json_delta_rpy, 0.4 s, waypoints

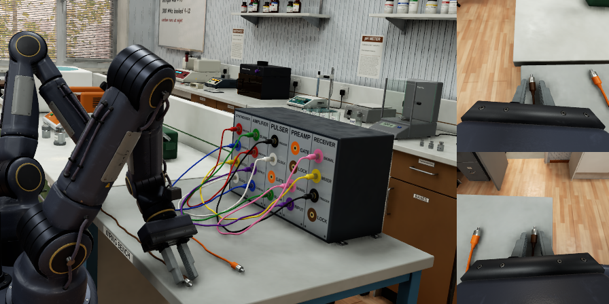R 302 -263 16, 12 -70 -71, -99 -17 0, 25. L 281 351 16, 8 70 -71, 99 -11 0, 25. Base. Camera -159 -1134 496, 52 83 -22, 85 -52 7

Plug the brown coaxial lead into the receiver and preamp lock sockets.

{"right": {"position": {"x": -0.1, "y": -0.3, "z": -0.1}, "rotation": {"roll": 0.2, "pitch": -0.1, "yaw": 0.1}, "grip": 0.00}, "left": {"position": {"x": -0.4, "y": 1.6, "z": -1.3}, "grip": 0.00}, "base": {"forward": 0.2, "left": 0.1, "turn_left": 0.0}}
